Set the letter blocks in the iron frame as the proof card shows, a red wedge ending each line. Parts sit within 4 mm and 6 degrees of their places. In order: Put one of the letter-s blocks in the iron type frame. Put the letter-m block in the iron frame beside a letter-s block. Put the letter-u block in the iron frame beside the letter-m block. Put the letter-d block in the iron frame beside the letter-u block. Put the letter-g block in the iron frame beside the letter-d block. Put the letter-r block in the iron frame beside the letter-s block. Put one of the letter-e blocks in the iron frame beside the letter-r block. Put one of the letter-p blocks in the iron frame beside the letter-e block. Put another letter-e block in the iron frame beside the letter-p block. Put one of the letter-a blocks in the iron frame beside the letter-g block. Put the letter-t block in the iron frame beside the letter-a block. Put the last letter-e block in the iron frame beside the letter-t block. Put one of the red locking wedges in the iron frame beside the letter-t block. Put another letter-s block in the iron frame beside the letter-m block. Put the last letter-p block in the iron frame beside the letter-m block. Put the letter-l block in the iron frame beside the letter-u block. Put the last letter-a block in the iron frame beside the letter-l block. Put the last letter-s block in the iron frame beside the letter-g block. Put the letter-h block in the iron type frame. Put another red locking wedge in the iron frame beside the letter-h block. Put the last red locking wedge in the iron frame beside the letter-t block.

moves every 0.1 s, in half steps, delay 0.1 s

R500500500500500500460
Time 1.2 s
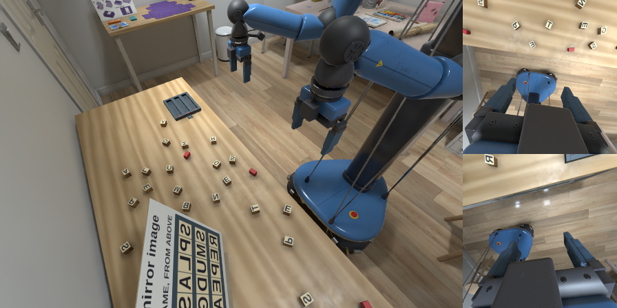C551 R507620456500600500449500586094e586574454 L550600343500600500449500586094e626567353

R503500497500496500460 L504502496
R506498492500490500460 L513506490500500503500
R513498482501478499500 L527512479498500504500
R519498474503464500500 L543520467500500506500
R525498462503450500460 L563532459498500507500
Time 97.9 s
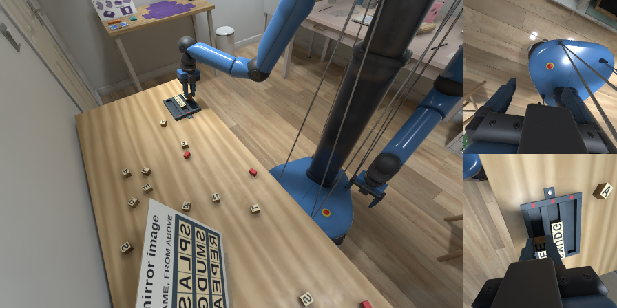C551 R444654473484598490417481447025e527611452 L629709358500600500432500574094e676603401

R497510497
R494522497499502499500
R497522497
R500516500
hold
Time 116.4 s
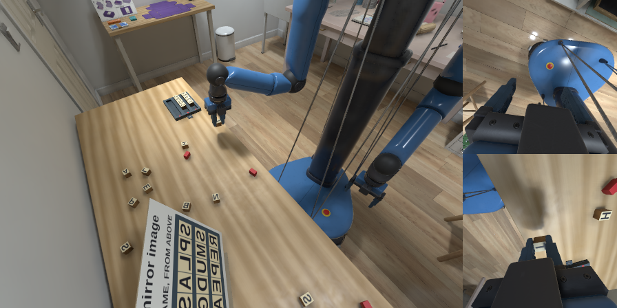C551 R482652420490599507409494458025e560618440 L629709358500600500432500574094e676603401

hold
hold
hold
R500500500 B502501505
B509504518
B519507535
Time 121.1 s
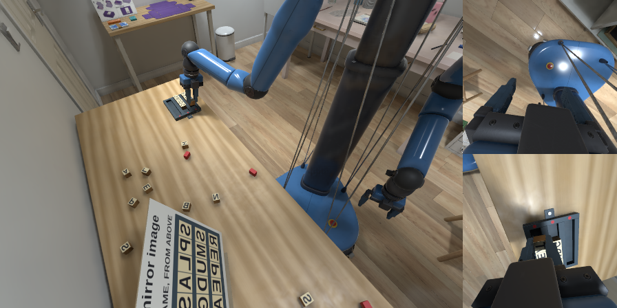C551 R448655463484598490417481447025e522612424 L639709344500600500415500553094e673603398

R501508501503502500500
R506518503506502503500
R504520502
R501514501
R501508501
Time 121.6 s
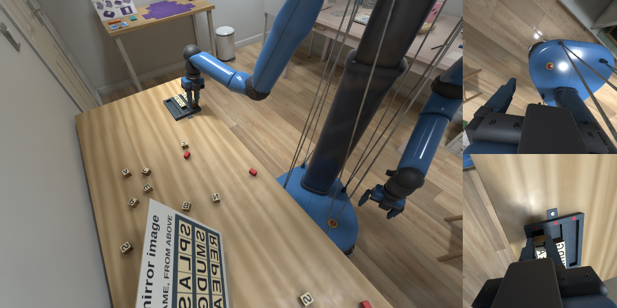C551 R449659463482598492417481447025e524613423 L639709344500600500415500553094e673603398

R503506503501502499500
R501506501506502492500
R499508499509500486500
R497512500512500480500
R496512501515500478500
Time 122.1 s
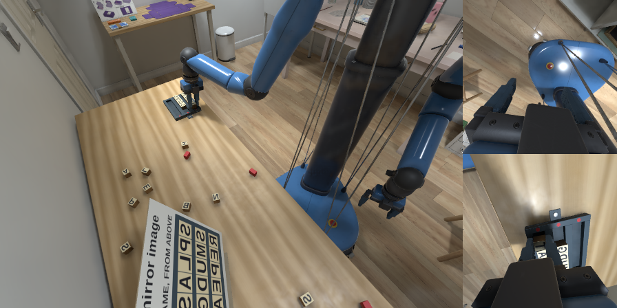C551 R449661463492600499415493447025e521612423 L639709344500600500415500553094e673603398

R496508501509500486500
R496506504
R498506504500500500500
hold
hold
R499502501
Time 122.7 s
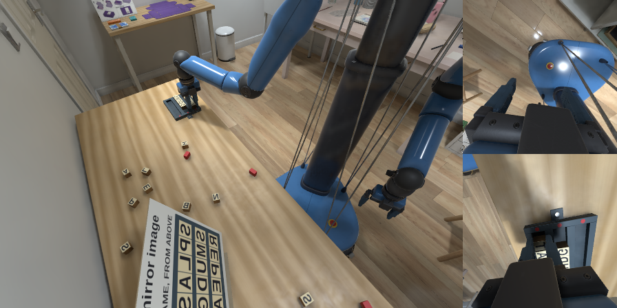C551 R448662464499600503415500447025e518610423 L639709344500600500415500553094e673603398

hold
hold
hold
R500500500
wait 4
R500500500500500500510
R500500500500500500508
hold
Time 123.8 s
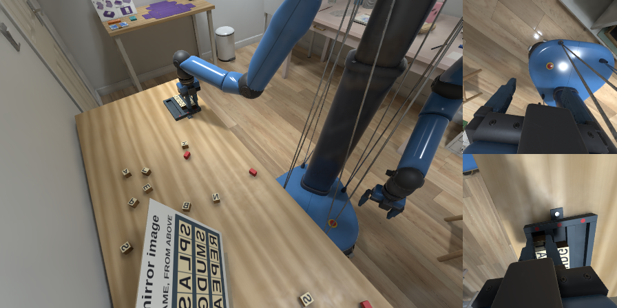C551 R448662464499600503415500447025e518610423 L639709344500600500415500553094e673603398

hold
hold
hold
R500494500
R500482500
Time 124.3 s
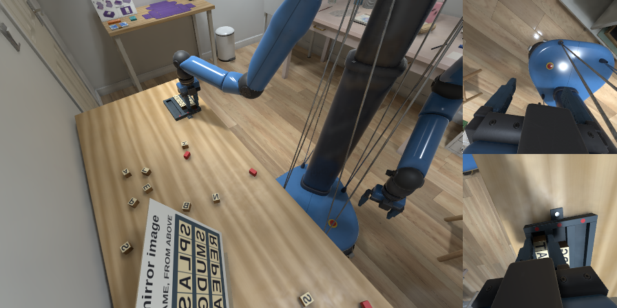C551 R448661464499600503415500447033e518610423 L639709344500600500415500553094e673603398

R497468494
R496456482
R491462459500498500505
R485480435
R479494412499496499500
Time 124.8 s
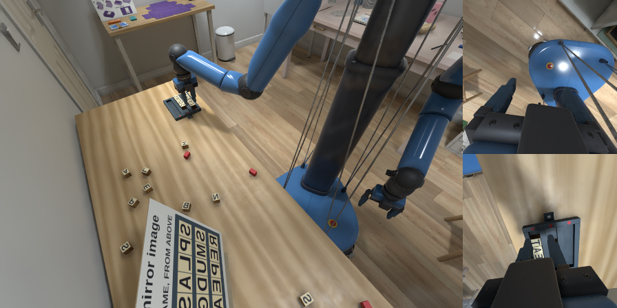C551 R446653455498600503416500446033e517611420 L639709344500600500415500553094e673603398

R476500391499494499500
R472500381
R472500378499496499500
R472502375499494499500
R472502375
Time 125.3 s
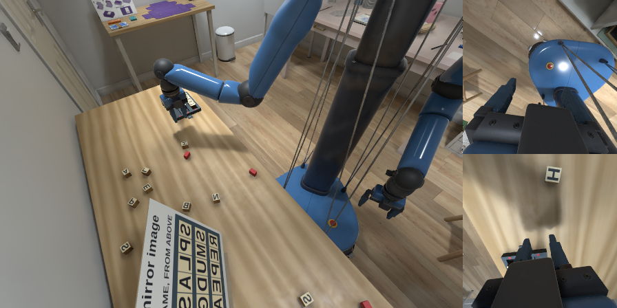C551 R438653422500600503418501442038e516611409 L639709344500600500415500553094e673603398

R470500376497496500500
R470500376497494500500
R472500378
R472500378497496500500
R470500376497496500500
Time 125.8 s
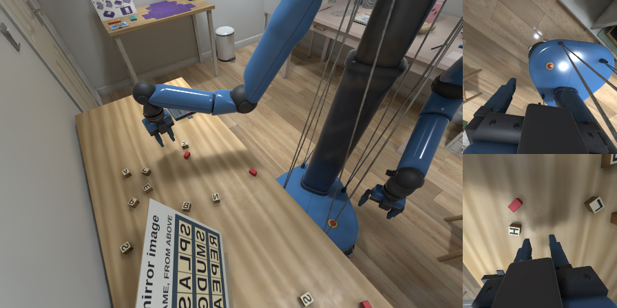C551 R430653388500600502421501439038e508608398 L639709344500600500415500553094e673603398

R470500376499496501500
R472498378499494501500
R472498383497494500500
R476500399
R482502420500498500500
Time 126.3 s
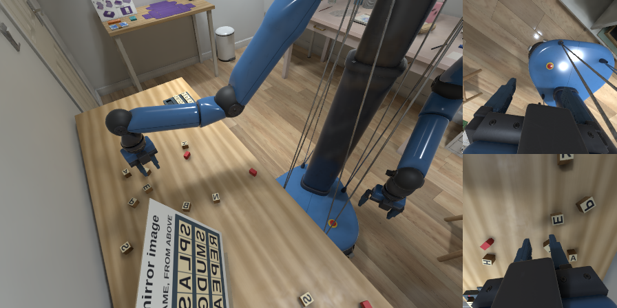C551 R423653355500600501423501436038e497598384 L639709344500600500415500553094e673603398

R489504447500498500500
R492508472
R496510490
R499504499
hold
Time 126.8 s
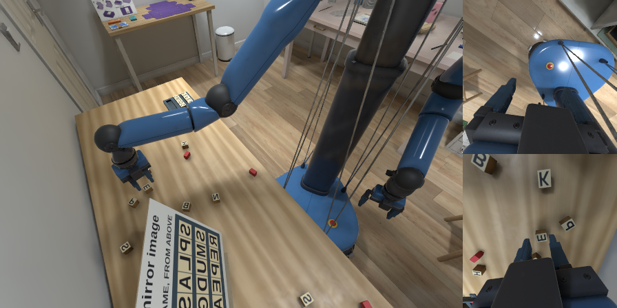C551 R421655347501600501424501435038e494594379 L639709344500600500415500553094e673603398

hold
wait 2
R499510499497498500500
R499520499
R499526499
R499530499
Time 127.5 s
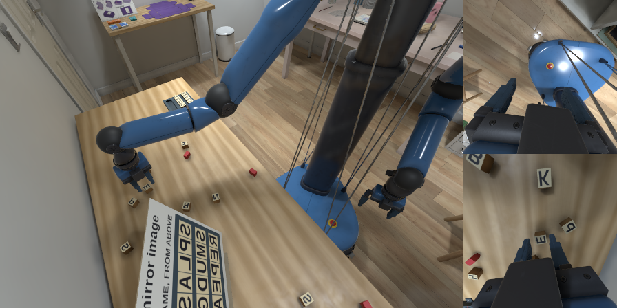C551 R421659347500600500425500434038e493594379 L639709344500600500415500553094e673603398

R499528499
R501520499
R501510499499500501500
hold
hold
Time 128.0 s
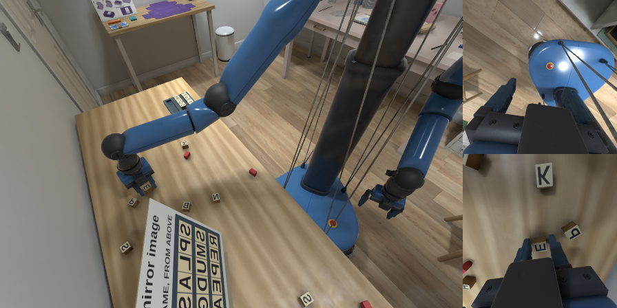C551 R421664347500600499425500434038e493594379 L639709344500600500415500553094e673603398

R499498501500500500477
hold
R500500500
hold
hold
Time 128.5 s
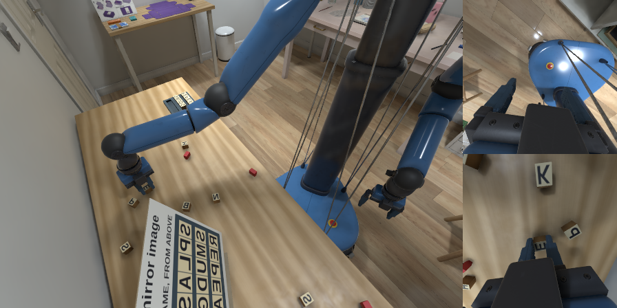C551 R421664347500600499425500434025e493594379 L639709344500600500415500553094e673603398

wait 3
R500486500
R501470501
R503452511
R505444526
R507456548499502501500
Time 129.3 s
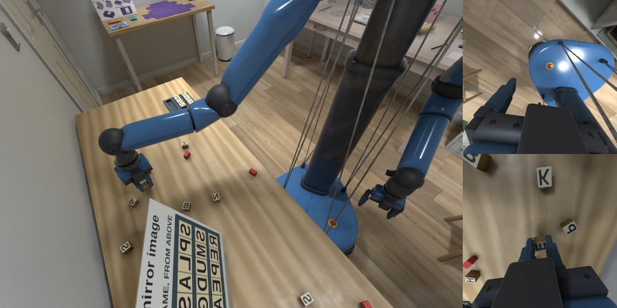C551 R421656349500600499425499434025e495596381 L639709344500600500415500553094e673603398

R512476571498504504500
R518490597498504504500
R520498614497504503500
R521502618497504503500
R523500619498506504500
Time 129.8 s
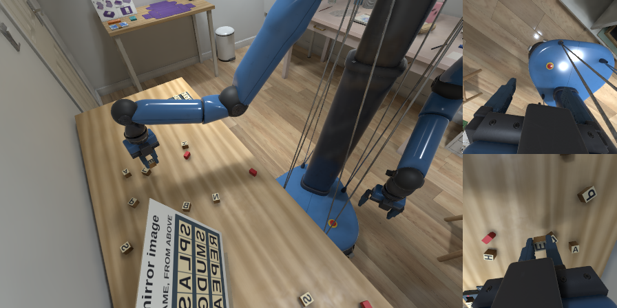C551 R425651373496600496422495437025e505606395 L639709344500600500415500553094e673603398

R521500621498506504500
R521500621498504504500
R521500621498504504500
R521500621498506504500
R520500619497506506500
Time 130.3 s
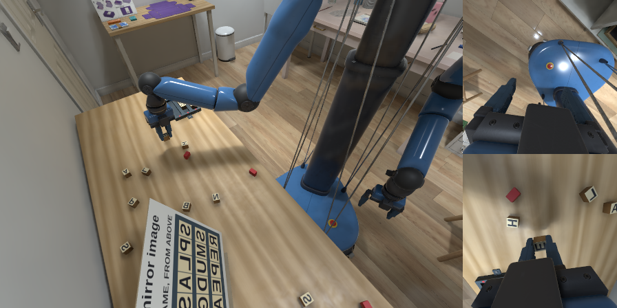C551 R431651407491599494420489441025e515611407 L639709344500600500415500553094e673603398

R520500619497504506500
R521500621498504504500
R523500619497504503500
R520500614497504503500
R517500605498506504500
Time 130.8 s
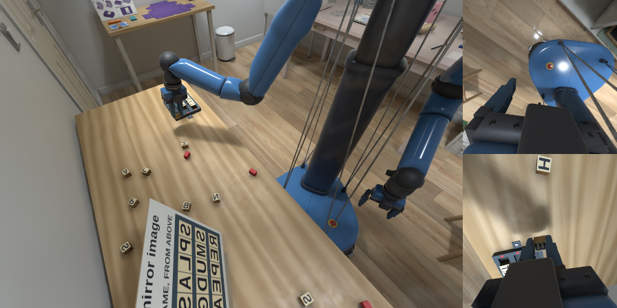C551 R437651440487599491418484445025e517611418 L639709344500600500415500553094e673603398

R514504584498504504500
R510510560
R506516533500502500500
R502516514
R501510504
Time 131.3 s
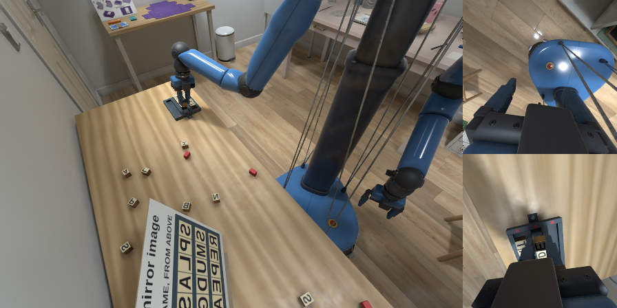C551 R440654457484598490417481448025e517610424 L639709344500600500415500553094e673603398

hold
hold
hold
hold
R497510500
R496520501499500499500
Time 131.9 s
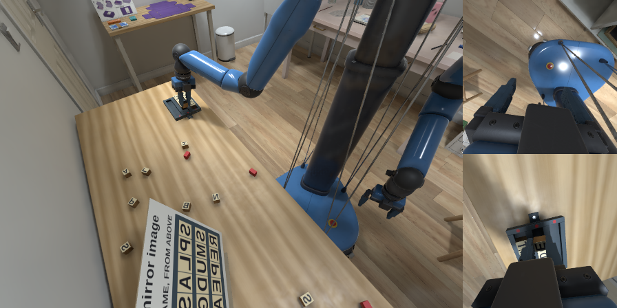C551 R440655458484598490417481448025e517610424 L639709344500600500415500553094e673603398

R499520501
R499514501
R501508501
R504504502
R501506501504500493500
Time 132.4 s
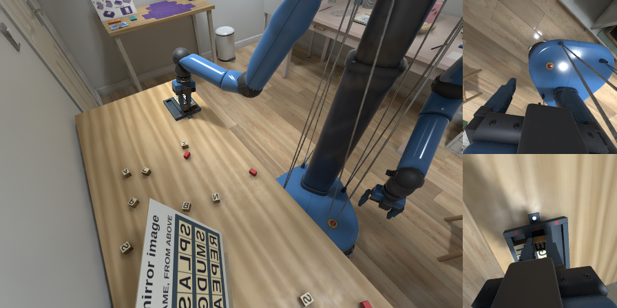C551 R440659458485598489417482448025e517610424 L639709344500600500415500553094e673603398

R497510500507500485500
R497512500513500479500
R496512501515500478500
R496508501509500486500
R497504503
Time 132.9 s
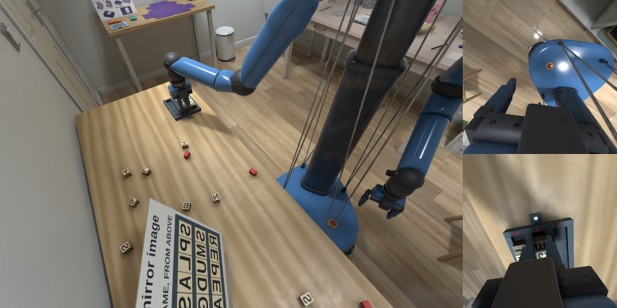C551 R439662458501600499415501447025e510607424 L639709344500600500415500553094e673603398

hold
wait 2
R500500500500500500510
R500500500500500500508
hold
hold
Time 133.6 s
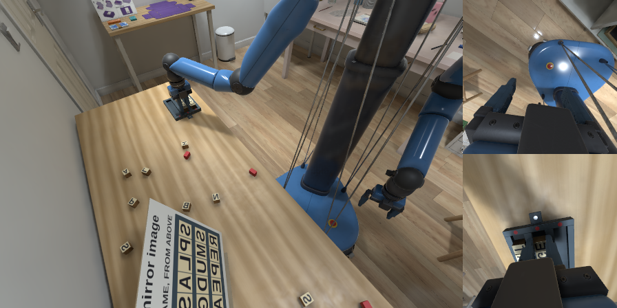C551 R439662459501600499415500447025e510607424 L639709344500600500415500553094e673603398

hold
hold
R500498500
R500488497
R503480489501504499500
R508476465503512497500
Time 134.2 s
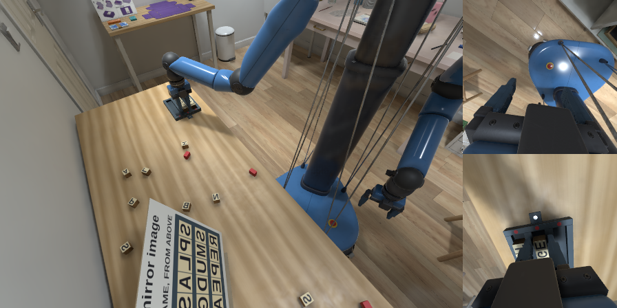C551 R439660458501600500414501448033e510607423 L639709344500600500415500553094e673603398

R516478438506522494505
R525486416507530493500
R532496400510536493500
R538500395511540497500
R538502395511540500500
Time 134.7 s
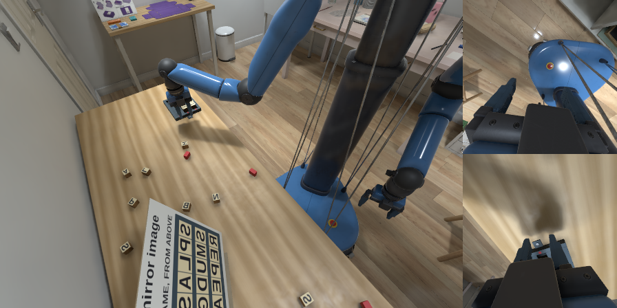C551 R446657434506600507403508476038e519613412 L639709344500600500415500553094e673603398

R539500396511540503500
R538498395511538509500
R541498395508536512500
R543498398505536511500
R549498401505536511500
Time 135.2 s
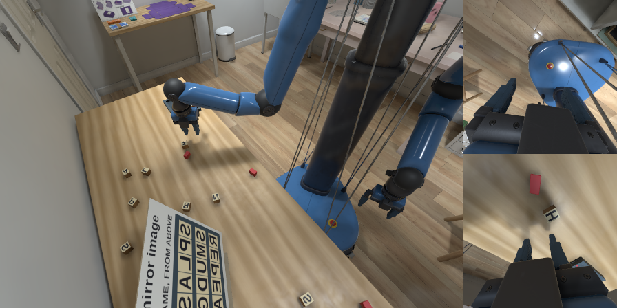C551 R458656405502599515401500513038e534617403 L639709344500600500415500553094e673603398

R553500402503536511500
R563502407500536511500
R571502413497534511500
R581502420494532508500
R588502427493530507500
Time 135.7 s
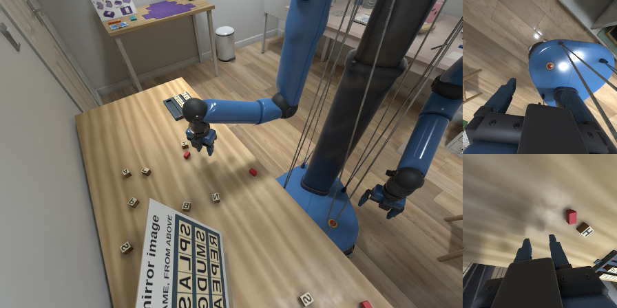C551 R476656380496599516411489544038e548618404 L639709344500600500415500553094e673603398

R596502436490530504500
R603500446487528501500
R609498457486526500500
R610494467484524498500
R598490478487518495500
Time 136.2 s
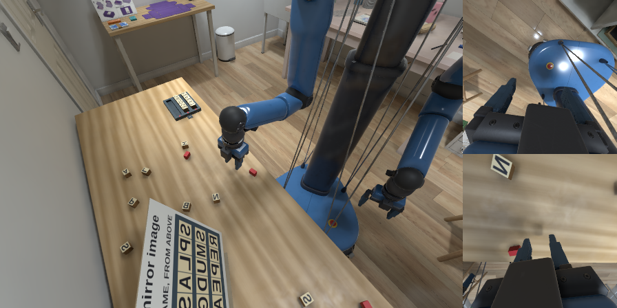C551 R505656366496600506426493567038e562617417 L639709344500600500415500553094e673603398

R582490488489514494500
R557492493490510493500
R533496497494506494500
R516498499
hold
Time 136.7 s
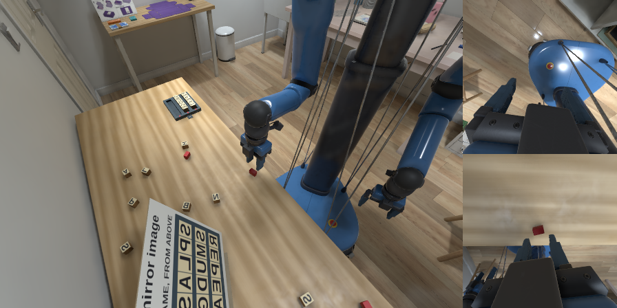C551 R519654365500600501432500573038e566614425 L639709344500600500415500553094e673603398

hold
hold
hold
R497512497499496501500
R494524497499492501500
R496534498500492500500
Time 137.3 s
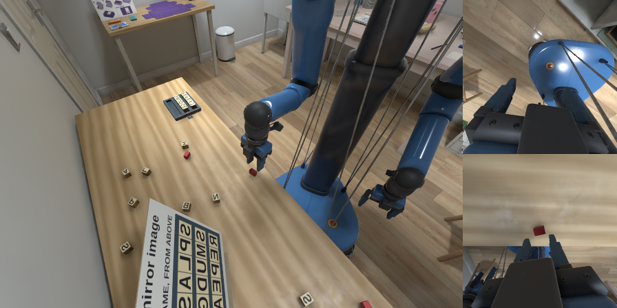C551 R518656364500600500430500571038e566614425 L639709344500600500415500553094e673603398

R499536499500492500500
R500532500
R500524500
R500512500
hold
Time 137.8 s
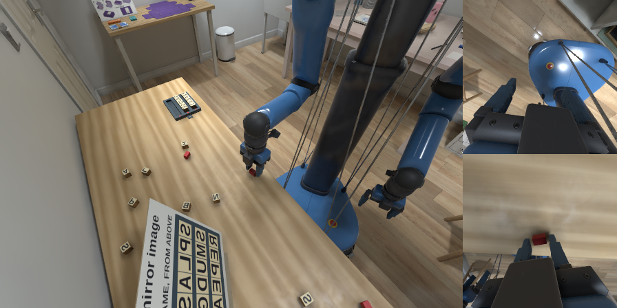C551 R518664364500600500427500568038e567614426 L639709344500600500415500553094e673603398

R500500500
R500500500500500500477
hold
hold
hold
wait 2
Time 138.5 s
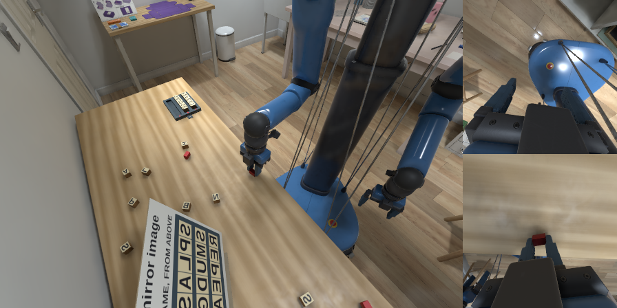C551 R518664364500600500427500568025e567614426 L639709344500600500415500553094e673603398

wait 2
R497490500
R489478500500504503500
R467468503504510507500
R442464506510518513500
R415468515515528516500
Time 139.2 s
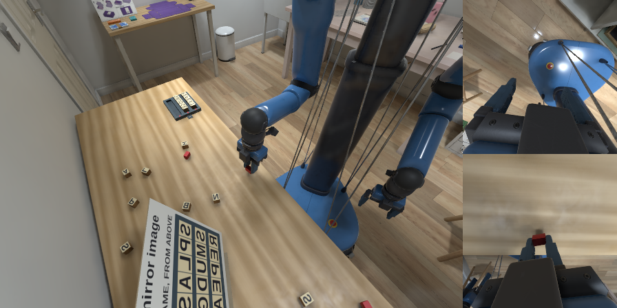C551 R511657365495600503433494574025e565615422 L639709344500600500415500553094e673603398

R398474526518536519500
R393480538517542517500
R400486551514546514500
R409492564511550512500
R418496573505550509500
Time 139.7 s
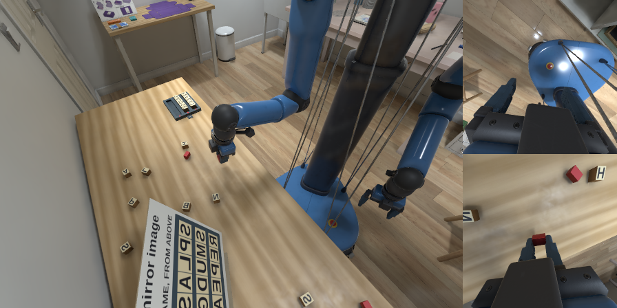C551 R483653377487597521470476592025e554618408 L639709344500600500415500553094e673603398

R426500579500550506500
R433502583498552504500
R440504588496552504500
R444506589493550504500
R448504591493548504500
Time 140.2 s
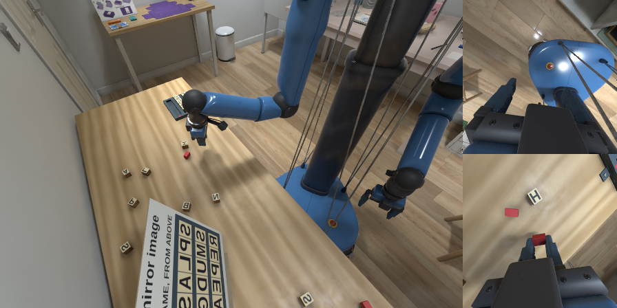C551 R465654400494598521517480596025e544618403 L639709344500600500415500553094e673603398

R451504594490548504500
R454504597487548507500
R457504599486546508500
R459504599484544507500
R461504598483544508500
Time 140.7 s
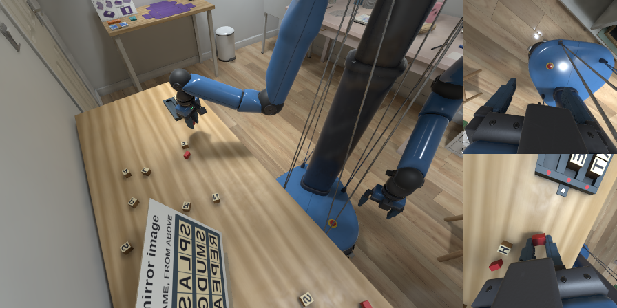C551 R453655427497599510558494581025e531616408 L639709344500600500415500553094e673603398

R464504598480542511500
R467504595477538514500
R471502583478530512500
R477498566483524511500
R482498545487518510500
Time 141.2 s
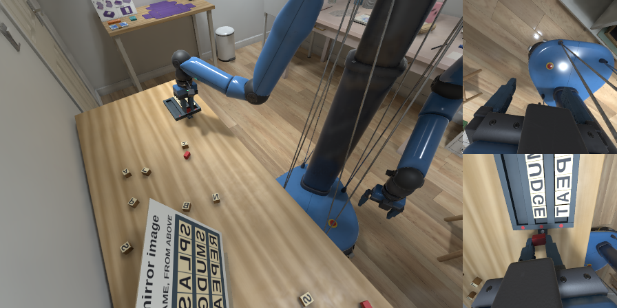C551 R444655451487599492581515557025e521613419 L639709344500600500415500553094e673603398

R489498527493510507500
R497498511497504503500
hold
R500500500
hold
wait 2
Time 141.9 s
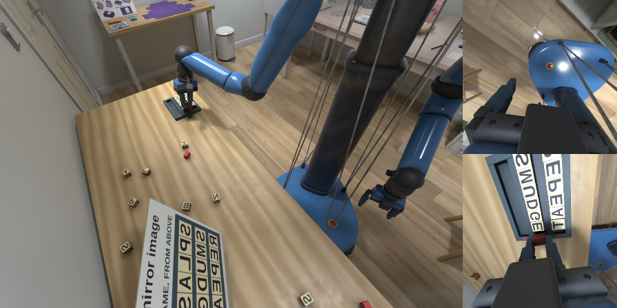C551 R443655454484598489583519552025e520612421 L639709344500600500415500553094e673603398

R497508497503500500500
R496516496
R497516497501498501500
R499514499
R501510501
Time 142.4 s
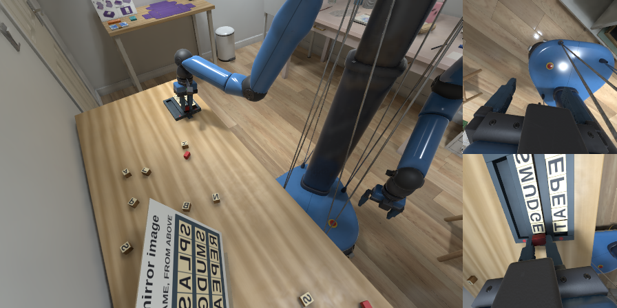C551 R442659454484598491583519553025e521612421 L639709344500600500415500553094e673603398

R503506503501502499500
R501506501504502493500
R499508499509500486500
R497510497513500479500
R497510497515500478500
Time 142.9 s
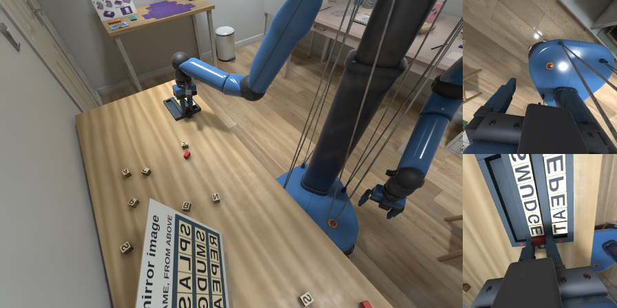C551 R442661454493600497584507553025e517611420 L639709344500600500415500553094e673603398

R499508499509500486500
R500504500
R500502500
hold
hold
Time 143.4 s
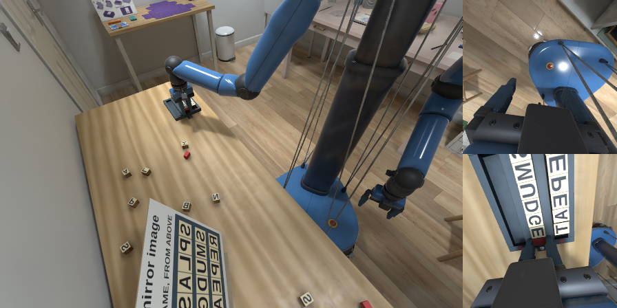C551 R442662454500600501585500553025e515610420 L639709344500600500415500553094e673603398

hold
R500500500500500500510
R500500500500500500508
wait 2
R500492500
R500480500
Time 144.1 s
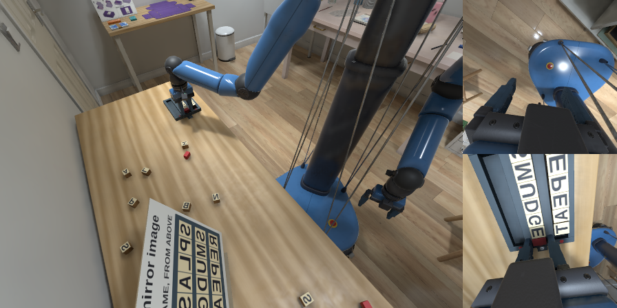C551 R442662454500600501585500553033e515610420 L639709344500600500415500553094e673603398

R502466493500498500500
R505452485501494501500
R512456469501486504505
R521474447503476506500
R529490423504468507500
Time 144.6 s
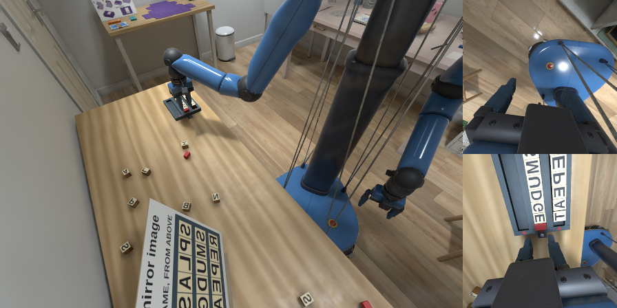C551 R444652446496600502578501562038e519612417 L639709344500600500415500553094e673603398

R536496402504460507500
R539500391503454506500
R542502388503452506500
R544502386503452506500
R545500385501452504500
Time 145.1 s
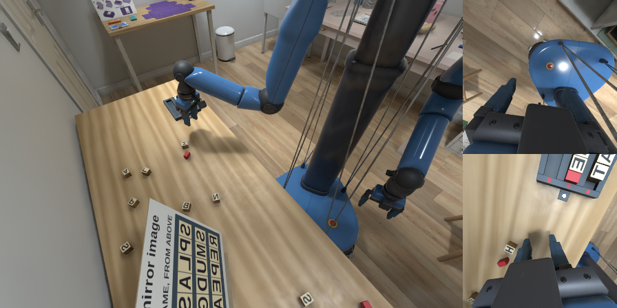C551 R455652417488599503545502589038e538618406 L639709344500600500415500553094e673603398

R545500385500450503500
R547502387500450503500
R549502387498452504500
R549500387498452504500
R551500388499452501500
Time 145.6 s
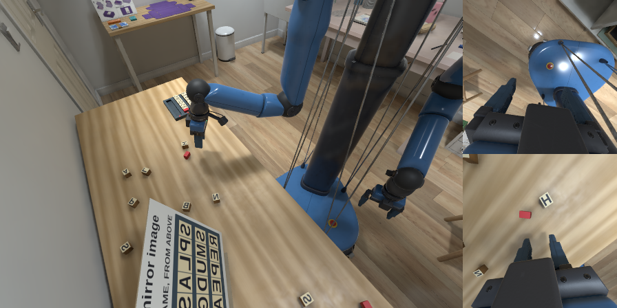C551 R469652385484599498499502600038e552618405 L639709344500600500415500553094e673603398

R551500388499452501500
R552502389497450500500
R555502390497450500500
R556500391499452499500
R558500392500452500500
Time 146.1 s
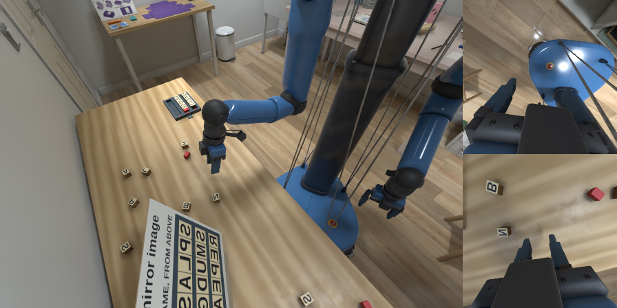C551 R484652355486599491454502589038e552618406 L639709344500600500415500553094e673603398

R559500394500452500500
R562500394500452497500
R562500394500452497500
R562502397501450499500
R566500398501450499500
